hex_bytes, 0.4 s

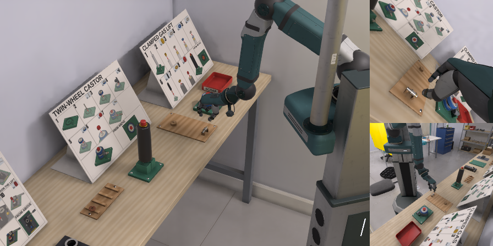R 75 1289 1833, -18 96 20, -86 -25 45, 13, tips 15 28 124, 15 67 126, 6 43 74. Base. Camera 1374, 0 59 81, 100 1 0

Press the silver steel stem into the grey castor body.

8237C7881800800800DDB800800800800800800800800800800800800
